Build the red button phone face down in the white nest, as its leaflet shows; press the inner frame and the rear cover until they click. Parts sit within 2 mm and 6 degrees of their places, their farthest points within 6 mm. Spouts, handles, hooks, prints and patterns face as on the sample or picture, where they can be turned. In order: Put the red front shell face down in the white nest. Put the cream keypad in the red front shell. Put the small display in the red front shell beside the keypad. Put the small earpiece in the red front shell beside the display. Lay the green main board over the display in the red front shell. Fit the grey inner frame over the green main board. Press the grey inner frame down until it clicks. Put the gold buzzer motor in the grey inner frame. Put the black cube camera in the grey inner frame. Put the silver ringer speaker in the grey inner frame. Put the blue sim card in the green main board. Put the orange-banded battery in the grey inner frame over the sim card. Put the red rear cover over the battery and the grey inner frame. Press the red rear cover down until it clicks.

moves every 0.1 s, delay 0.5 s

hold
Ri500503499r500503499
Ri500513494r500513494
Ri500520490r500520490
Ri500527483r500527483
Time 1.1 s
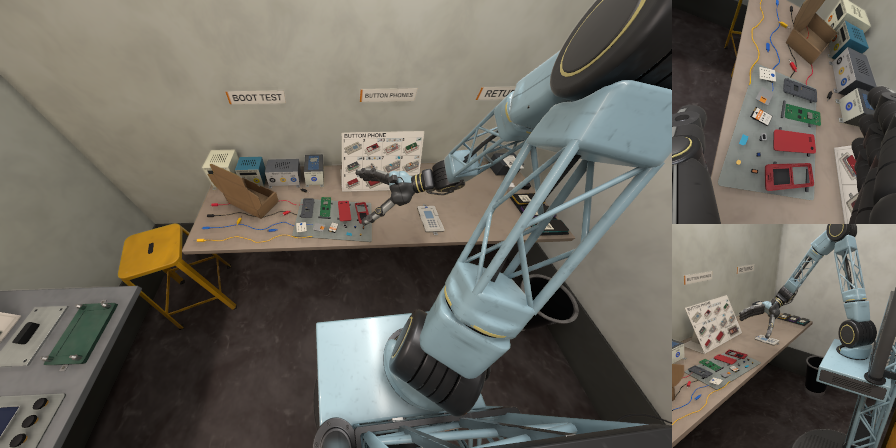C552 R527647395417553520498462592152t500408676i530590678m500590678r470590678e576515316

Ri500521485r500521485
Ri500514489r500514489
Ri500507494r500507494
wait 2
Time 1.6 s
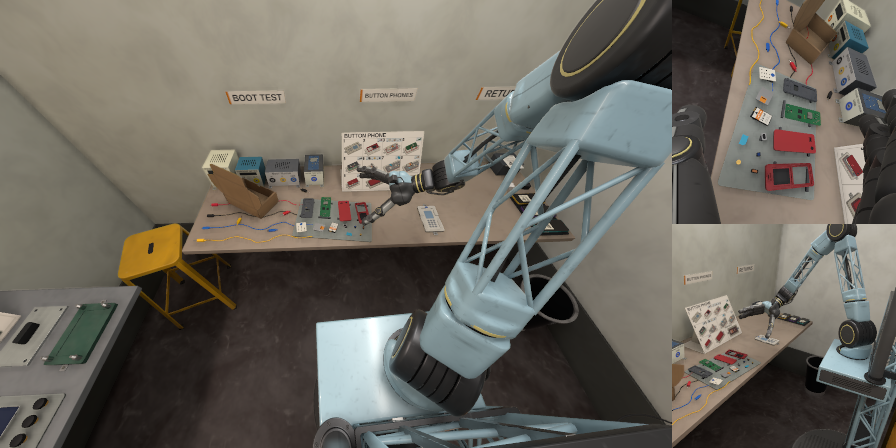C552 R527647395417553520498462592152t500408676i530606671m500590678r470606671e576515316

R500500500499500500500t500504500m500497500
R500499501498501499500t500507500m500493500
R500499502496502498500t500510500m500490500
R500499503495503497500t500510499m500490499
R500501504493504497500t500509499m500490499
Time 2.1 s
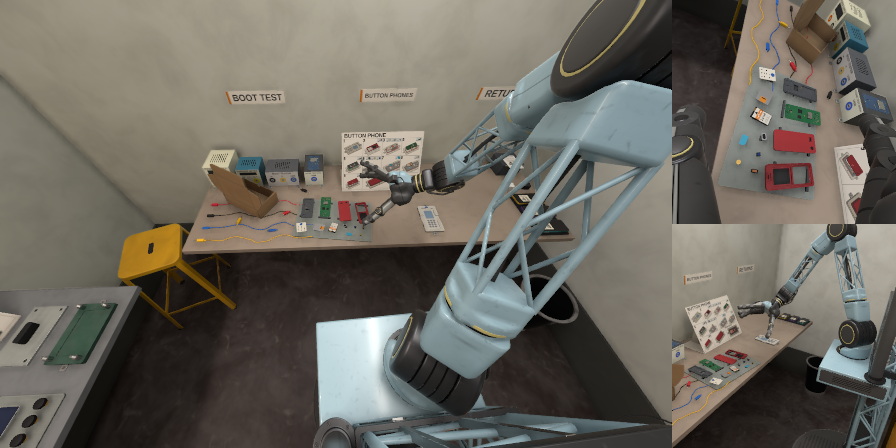C552 R527647395417553520498462592152t500407676i530624658m500590678r470624658e576515316

R500502505492505497500t500508500m500490500
R501504506491506496500t500507500m500490500
R501506507490507495500t500506500m500489500
R501508508489508494500t500507500m500489500
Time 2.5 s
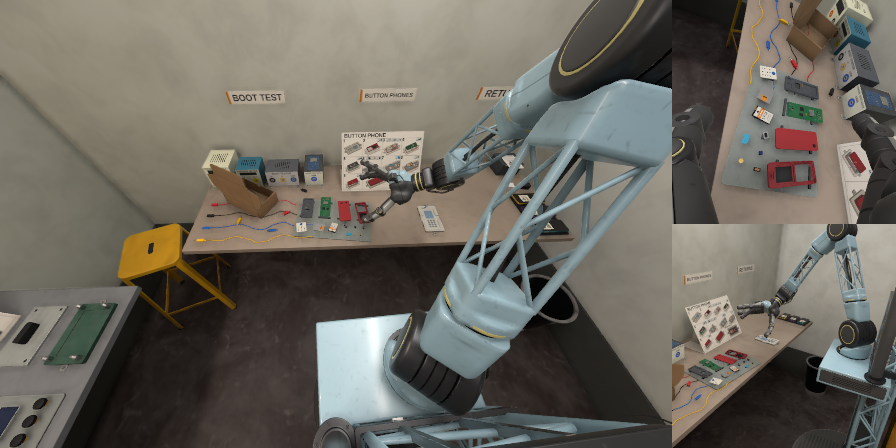C552 R527647396419555519499466594141t500416676i530624657m500581679r470624657e575515315

R501509508489509494500t500507500m500489500
R500510509489509494500t500508499m500489500
R500510509489509494500t500509500m500489500
R501512509489509494500t500509499m500489497
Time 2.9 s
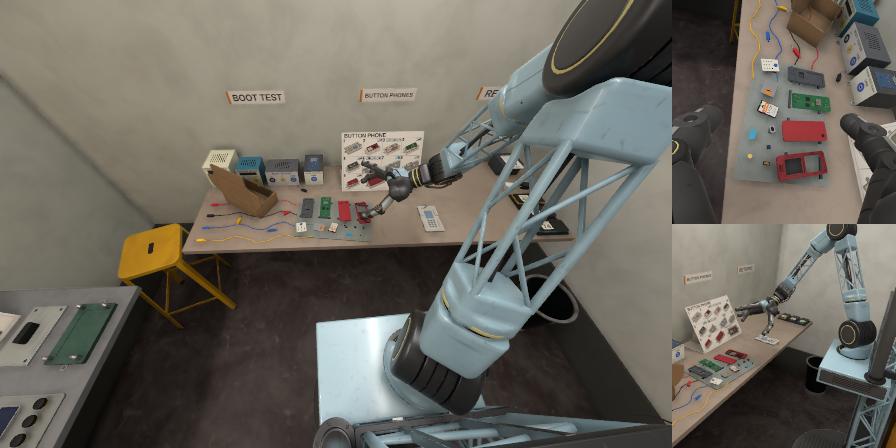C552 R527648398423561518505477597119t500426676i530624657m500568678r470624657e572514315

R501512508490509494500t500509500m500488492
R500513508490510494500t500509500m500490490
R501512510491510494500t500509500
R500513509491510494500t500509499m500496492
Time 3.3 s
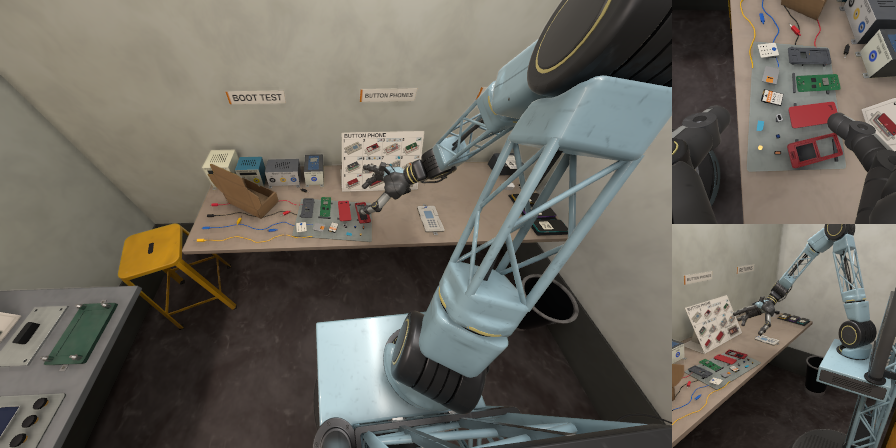C552 R528652401430570517516492598097t500434676i530624657m500554678r470624657e569514317

R501513509491510493500t500510495m500497494
R500514509491511493500t500511490
R501514510491511493500t500509490
R501515509492511493500t500505492
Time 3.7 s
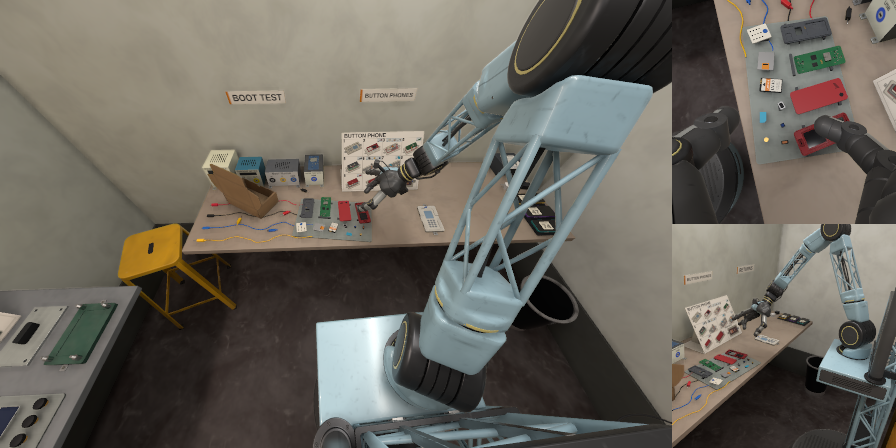C552 R528658405438577515529505595073t500444676i530624657m500540669r470624657e565515320

R501514509492511493500t500503494
R500514509493512493500t500502496m500499500
R500515509493512493500t500500503i500498502m500496499r500498502
R501515509493512493500t500498502i500501500m500501500r500501500
